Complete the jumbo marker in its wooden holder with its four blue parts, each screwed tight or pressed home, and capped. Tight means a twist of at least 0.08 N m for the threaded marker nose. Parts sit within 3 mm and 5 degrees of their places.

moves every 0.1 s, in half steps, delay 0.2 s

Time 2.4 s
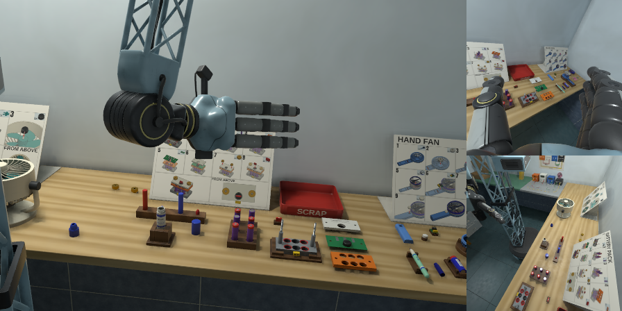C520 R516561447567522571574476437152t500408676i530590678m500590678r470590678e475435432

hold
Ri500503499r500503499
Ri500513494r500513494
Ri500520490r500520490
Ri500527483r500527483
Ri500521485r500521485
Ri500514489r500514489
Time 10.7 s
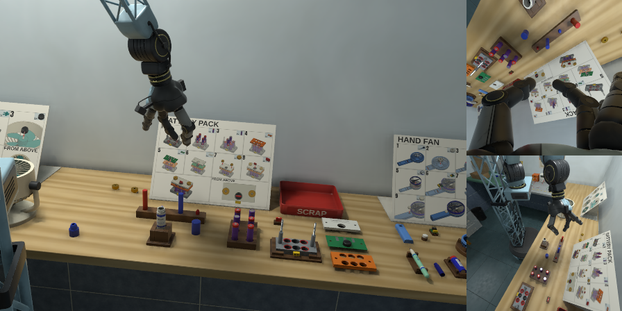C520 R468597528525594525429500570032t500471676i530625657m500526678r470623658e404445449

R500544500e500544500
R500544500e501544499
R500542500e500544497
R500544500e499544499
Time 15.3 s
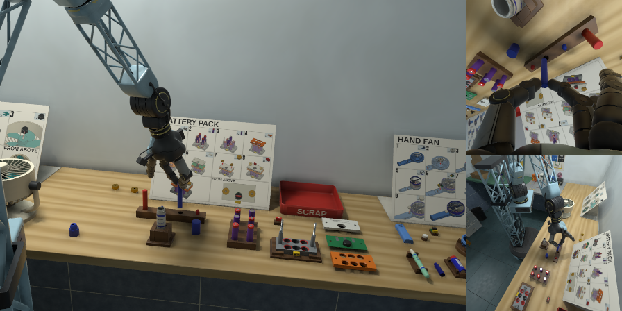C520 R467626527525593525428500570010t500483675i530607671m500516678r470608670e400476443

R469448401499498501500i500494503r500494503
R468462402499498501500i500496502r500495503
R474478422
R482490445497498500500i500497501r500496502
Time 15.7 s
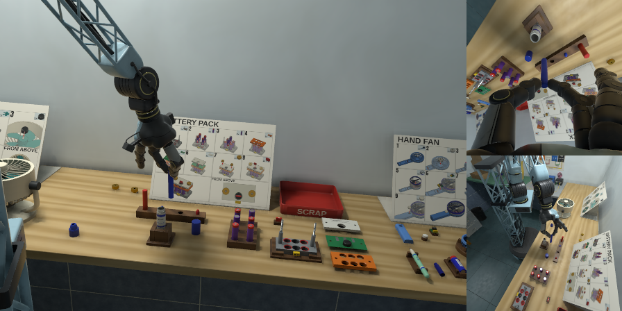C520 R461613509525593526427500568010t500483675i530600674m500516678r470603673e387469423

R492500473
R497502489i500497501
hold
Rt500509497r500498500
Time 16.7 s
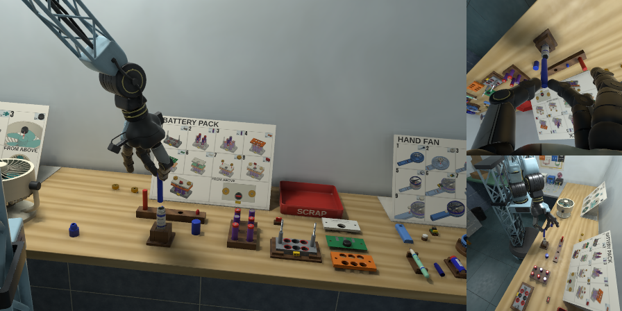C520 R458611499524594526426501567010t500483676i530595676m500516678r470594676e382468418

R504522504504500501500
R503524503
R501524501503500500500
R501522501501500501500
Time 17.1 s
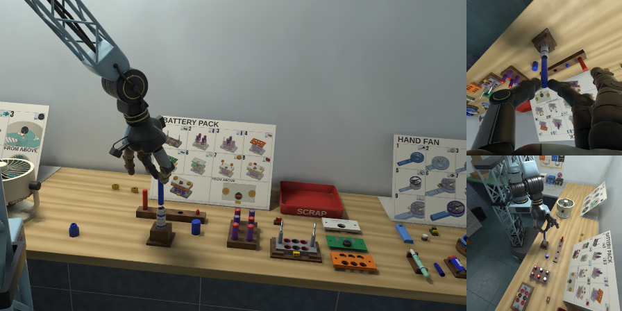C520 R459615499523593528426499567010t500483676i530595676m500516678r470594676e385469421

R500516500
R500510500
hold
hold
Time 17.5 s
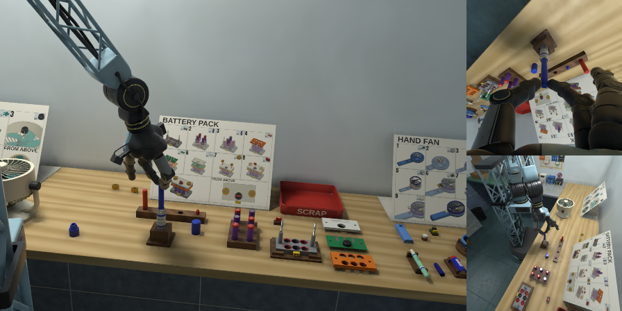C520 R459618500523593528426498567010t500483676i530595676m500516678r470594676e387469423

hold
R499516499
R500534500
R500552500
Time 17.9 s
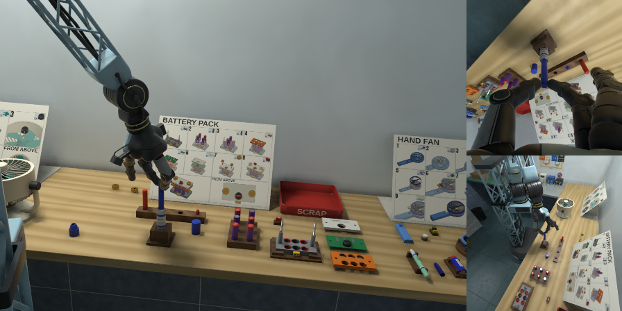C520 R459619500523593528426498567010t500483676i530595676m500516678r470594676e388470423

R501558501
R500558500
R500550500
R499534499
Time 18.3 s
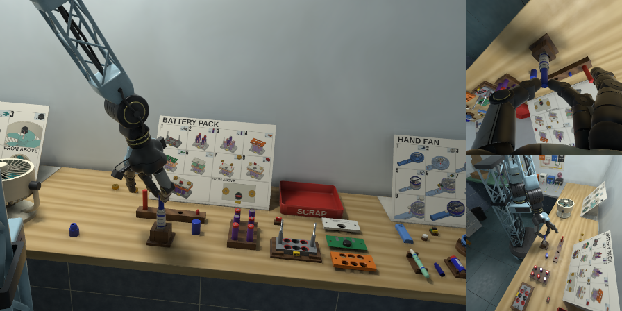C520 R459631500523593528426498567010t500483676i530595676m500516678r470594676e397472431

R499518499
hold
hold
hold
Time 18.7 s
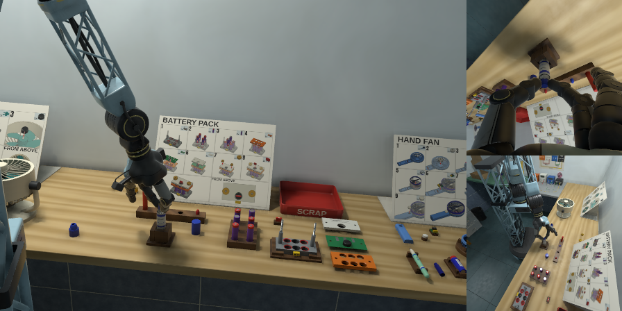C520 R459636500523593528426498567010t500483676i530595676m500516678r470594676e401474434

Rt500505498m500492497
Rt500501500m500499500
Rt500499500m500501500
R500500500500498500500t500499500
Rt500499500m500500499
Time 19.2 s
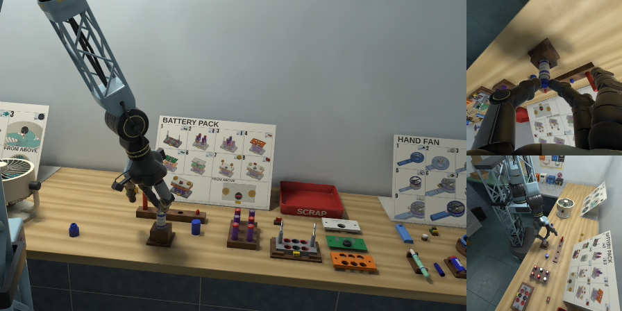C520 R459636500523593528426498567013t500482676i530595676m500518678r470594676e400473433

R500498500499498499500t500499500m500501500
R490480499497494497500t500494500i500502499m500505500r500502499
R475464501493486499500t500490500i500515492m500508500r500515492
R441458499486468498500t500489500i500520489m500510500r500517491
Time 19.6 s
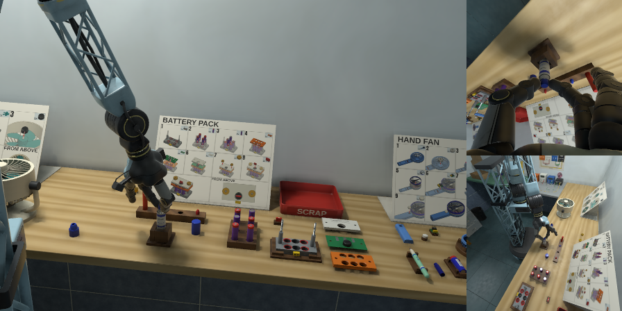C520 R458634500523593528424499565017t500480676i530595676m500519678r470594676e399473433

R407464503479450497500t500489500i500519488m500510500r500516490
R381478504474438495500i500514490r500515489
R370492502473432497500i500510492m500504500r500513490
R367504502473430500500r500509494
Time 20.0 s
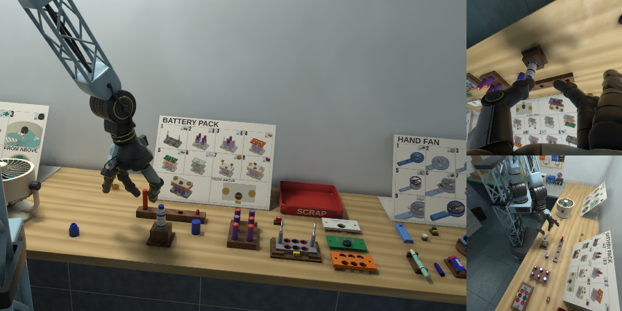C520 R441627500518596522408508538040t500467676i530618663m500531678r470614665e387470426

R369510503475428501500i500503497r500505496
R370524502476428505500r500502498
R377540503478428506500i500502498
R397566505481430509500i500504496r500501499
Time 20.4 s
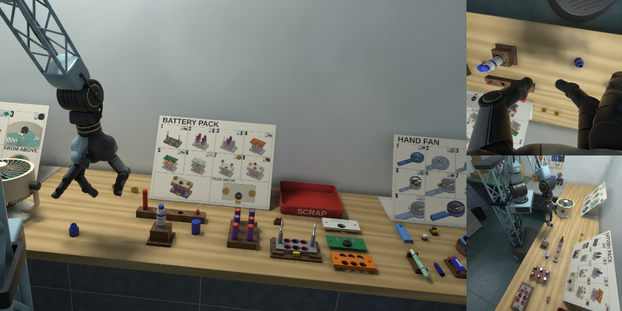C520 R414629500510599511401511487043t500466676i530622659m500532678r470623658e381469426

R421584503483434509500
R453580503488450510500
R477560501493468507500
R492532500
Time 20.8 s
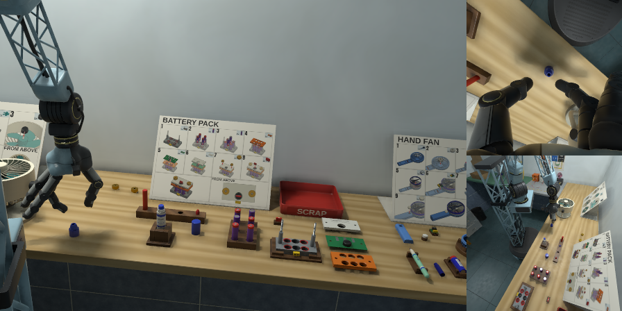C520 R397644501502600501417502444043t500466676i530622659m500532678r470624657e389474443

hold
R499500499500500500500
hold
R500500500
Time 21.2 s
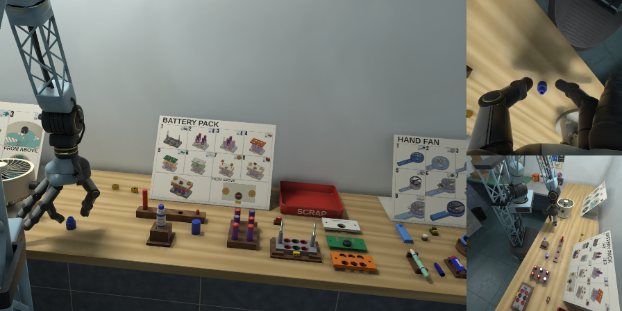C520 R396648501500600500421500439043t500466676i530622659m500532678r470624657e391475447

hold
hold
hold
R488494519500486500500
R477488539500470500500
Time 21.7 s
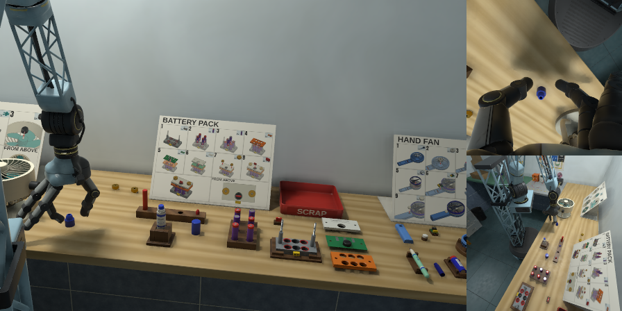C520 R396648501500600500421500439043t500466676i530622659m500532678r470624657e391475447

R469490553500458500500
R468498555500454500500
R473506543500462500500
R483510528500476500500
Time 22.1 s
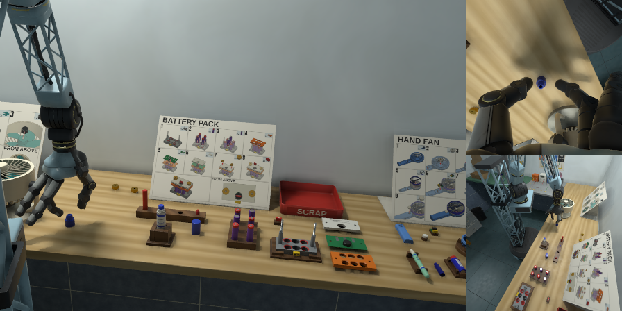C520 R391646510500600500439500421043t500466676i530622659m500532678r470624657e392477451

R492508512501490501500
hold
hold
hold
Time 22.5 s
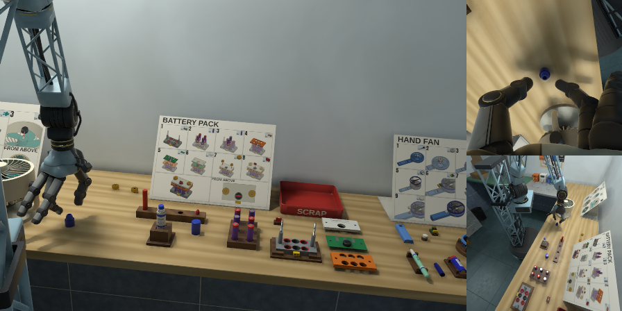C520 R389648514500600500448500414043t500466676i530622659m500532678r470624657e394479455

hold
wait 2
R500516500
R500534500
R500548500
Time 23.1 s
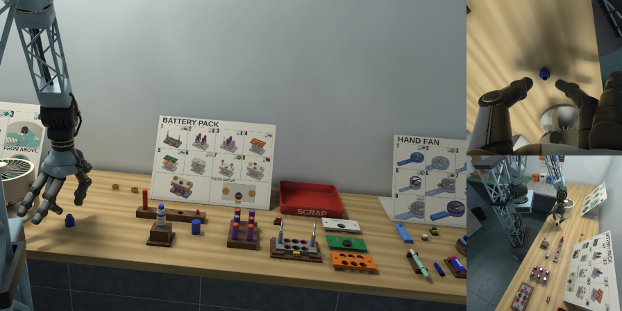C520 R389648514500600501448500414043t500466676i530622659m500532678r470624657e394479456

R499548499
R499538499500500500500
R499524501
R500510500
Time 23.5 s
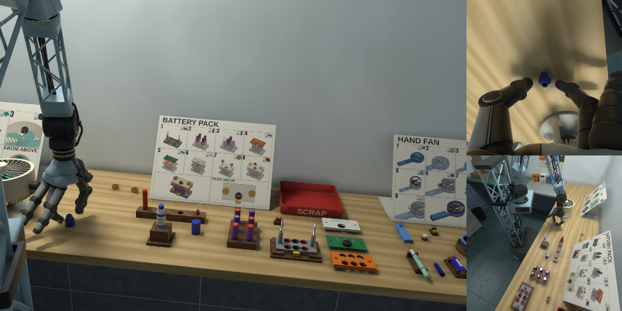C520 R389657514500600500448500414043t500466676i530622659m500532678r470624657e395484465

R500502500
hold
hold
Rt500504500i500503497m500496500
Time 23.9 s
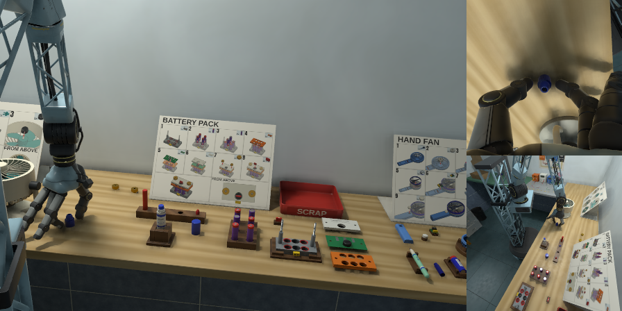C520 R388659514500600500448500414043t500466676i530622659m500532678r470624657e395484466

Rt500508500m500493500
Rt500510500m500490500
R500500500500502500500i500503497m500493500
Rt500504499i500502498m500494499r500499501
Rt500501500i500504497m500499500r500501500
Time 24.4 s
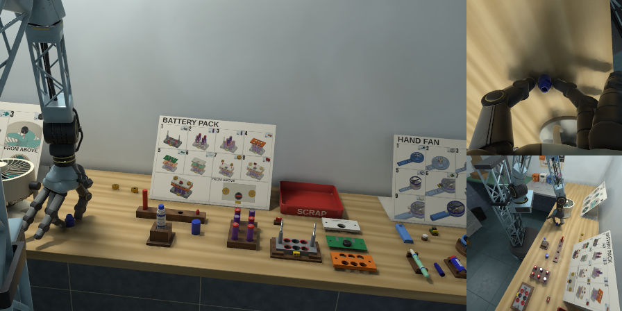C520 R388659514500600500448500414028t500473676i530621660m500524678r470624657e395484466

Rt500504499i500503497m500494498r500499501
R500496500t500508498i500499501m500488496r500493506
R500474500t500511496i500492506m500483494
R503448500r500492506
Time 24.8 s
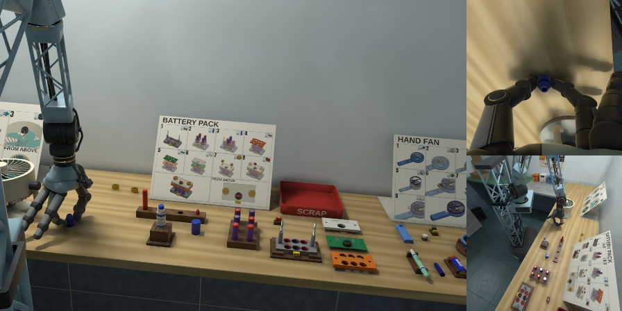C520 R388659514500600500447500415024t500475676i530623659m500522678r470624657e395484466

R513414495500502500500t500511496i500492506r500492506
R527394495500506500500i500492505r500492506
R552390491500508500500t500510497i500492505r500492505
R576404486497508500500i500492505r500492505
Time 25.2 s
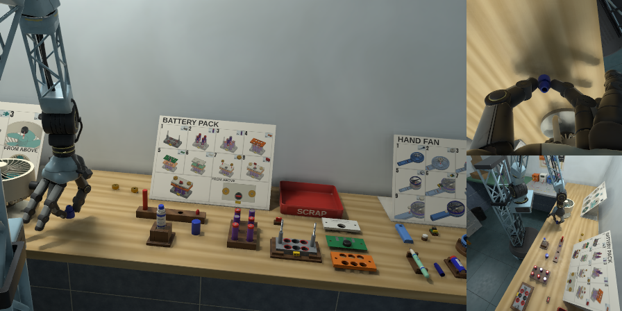C520 R390646514500600501447500415022t500477675i530614666m500522678r470614665e393477450

R601426482497508500500i500492505r500492505
R618446479499508501500i500492505r500492505
R628464477499508501500i500492504r500492504
R634474477500508500500
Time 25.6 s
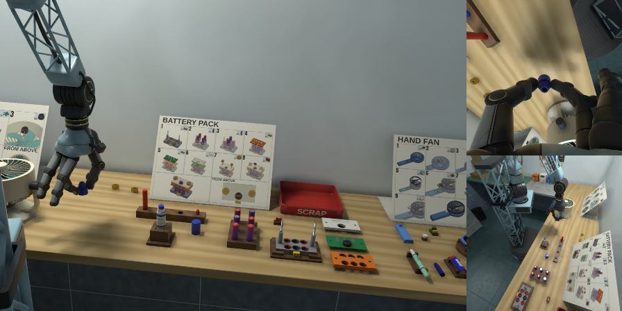C520 R407628511500600500442500419022t500476675i530603672m500522678r470604672e391472434

R632480475499508499500i500496502r500496502
R629482475499508499500i500497501r500496501
R610488479499508499500
R589494484500506497500
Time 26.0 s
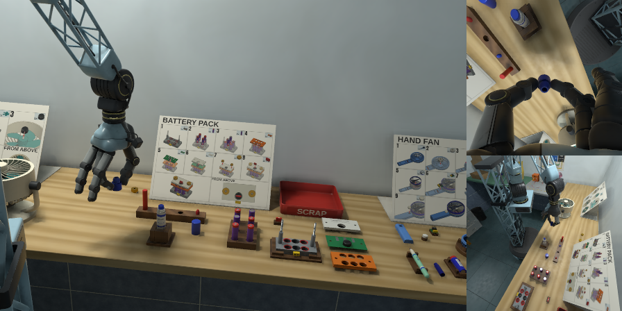C520 R434622505499600500438499422022t500476675i530597676m500522678r470597675e397472431

R576496486500504497500e537508496
R570500489500504497500e544510491
R563504488e545510493
R542506493500504500500e531508496
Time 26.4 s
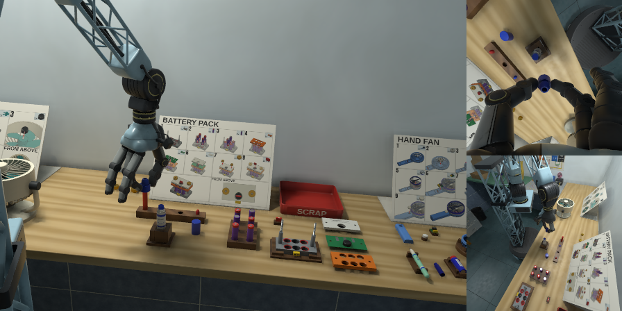C520 R452621502499600500435500424022t500476675i530595676m500522678r470594676e405474431

Re513504498
hold
R499500499500500497500
hold
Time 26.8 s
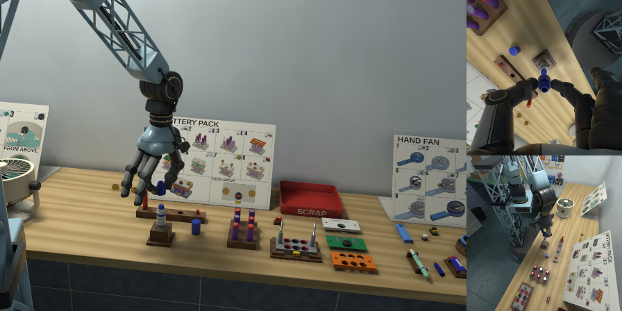C520 R460622501499600500433500426022t500476675i530595676m500522678r470594676e409475430

R500500500
hold
hold
R500502500
R500512500499500501500
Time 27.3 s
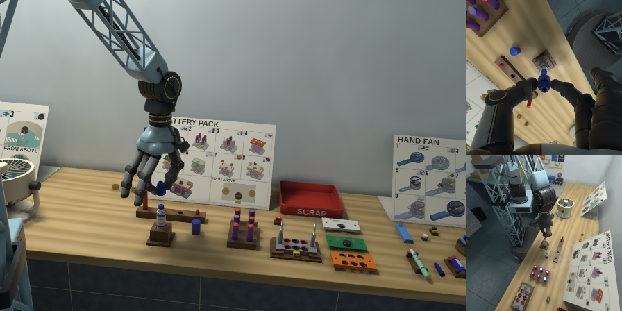C520 R460622500500600500433500426022t500476675i530595676m500522678r470594676e409475430

R501524501
R503536503499500504500e539514508
R501540501e547518505
R503538500e544516503
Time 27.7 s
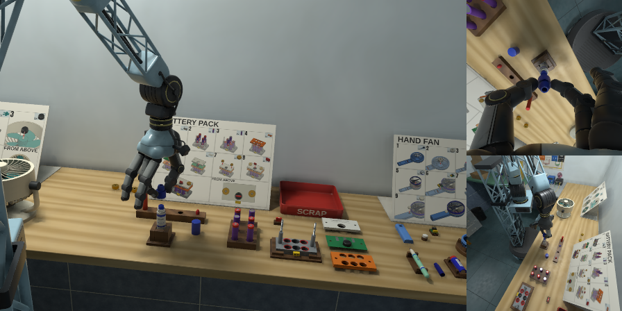C520 R460626501499600499433499426022t500476675i530595676m500522678r470594676e413477432

R500530500e533512503
R499524501e524510501
R499520499e520510499
R499514499
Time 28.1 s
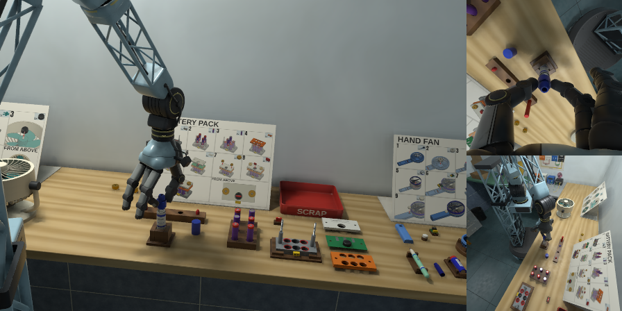C520 R460633501498600499433498426022t500476675i530595676m500522678r470594676e421480432

R500508500500504500500
R499504501500528500500
R500504500500556500500
R500502500500580500500
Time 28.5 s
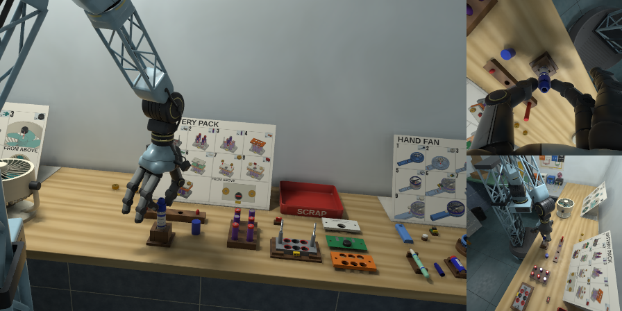C520 R460635501498600499428498431022t500477675i530595676m500522678r470594676e422481433

R500502500500594500500
R500504500501600501500
R499504499501602501500
R499504499500600500500
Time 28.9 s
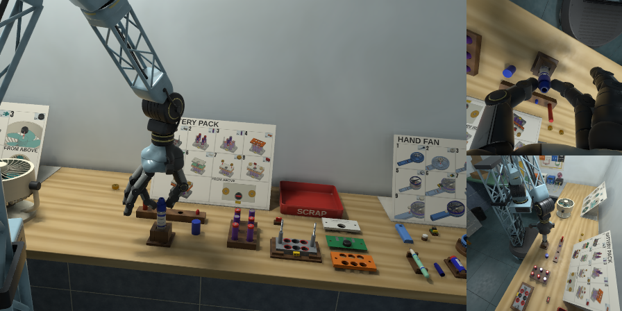C520 R460635501498600501401498486022t500477675i530595676m500522678r470594676e417479436

R500502500499598501500
R500502500499596501500
R500504500500596500500
R499504501500594500500
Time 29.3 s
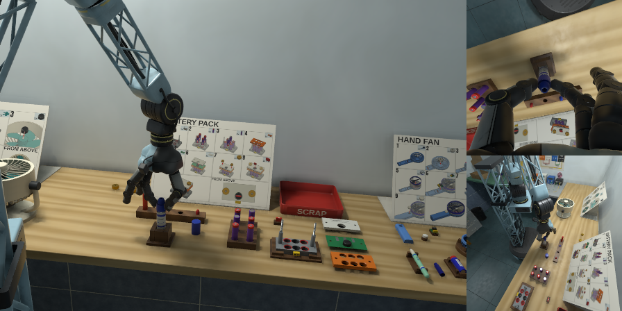C520 R460635501499600502416498554022t500477675i530595676m500522678r470594676e412479440

R499502501500594500500
R500504500499596501500
R500504500500596500500
R499504501500596500500
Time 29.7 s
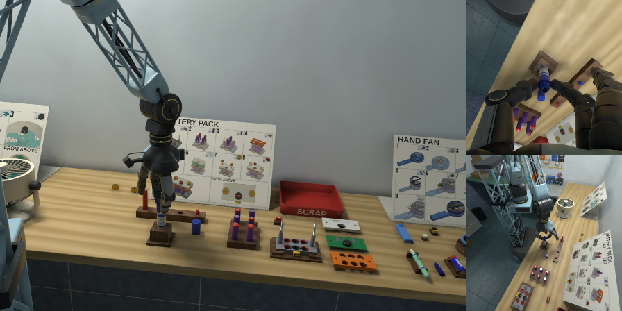C520 R460635501500600502468498595022t500477675i530595676m500522678r470594676e408478443

R499504501501596501500
R499504501501596501500
R500504500500594500500
R500504500499594501500
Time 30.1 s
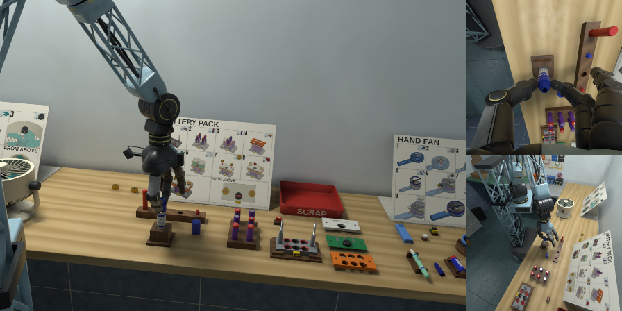C520 R460635501501600502535498594022t500477675i530595676m500522678r470594676e403478447

R499504501499596501500
R500504500500596500500
R499504501500596500500
R500504500500596500500
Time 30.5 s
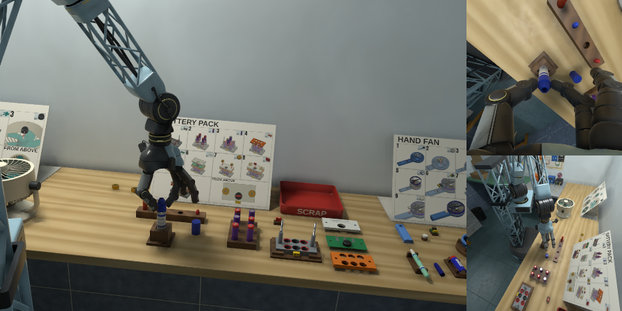C520 R460635501502600500586498551022t500477675i530595676m500522678r470594676e399479452

R501504501500596500500
R499504501500596500500
R500504500500598500500e485508525
R500504500499600501500
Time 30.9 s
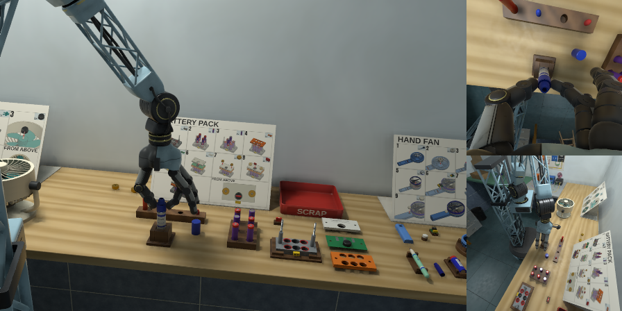C520 R460635501502600499599498485022t500477675i530595676m500522678r470594676e395480457

R501504501499602501500
R500504503500602500500
R500504500500604500500
R499504499500604500500
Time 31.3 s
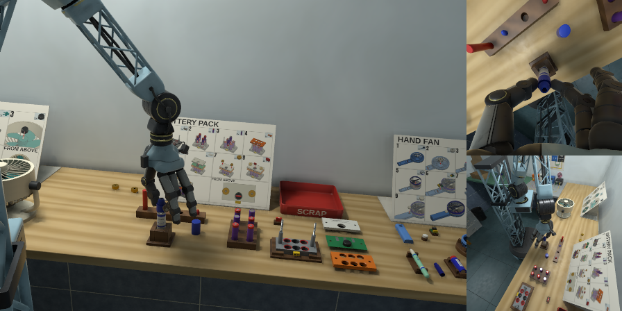C520 R460635501500600498565498424022t500477675i530595676m500522678r470594676e391481462

R500506500499606501500
R500506500499606501500
R500504500500606500500
R500504500500606500500
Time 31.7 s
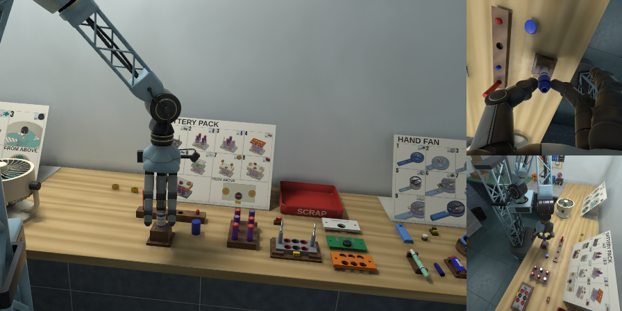C520 R460635501498600498495498400022t500477675i530595676m500521677r470594676e385484469

R500506500500598500500
R500506500499578501500e469524542
R500504500499552501500
R500506500500526500500
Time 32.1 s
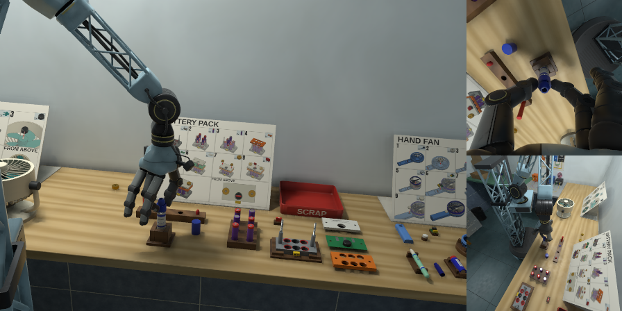C520 R460635501498600500434498425022t500477675i530595676m500521677r470594676e379488476

hold
hold
hold
Rt500505498m500491497
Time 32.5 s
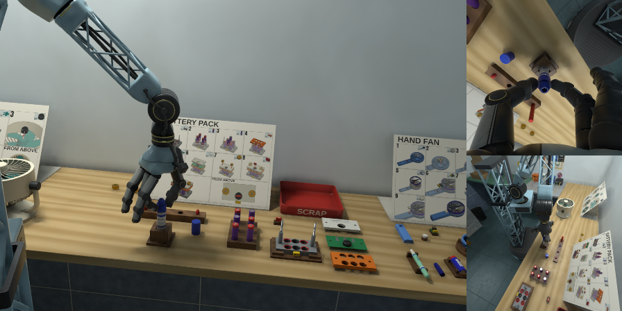C520 R460635501498600500426498433022t500477675i530595676m500521677r470594676e378489478

Rt500501500m500499500
Rt500499500m500501500
R500504500499498501500
Rt500499500
R500500500500494500500t500499500m500501500
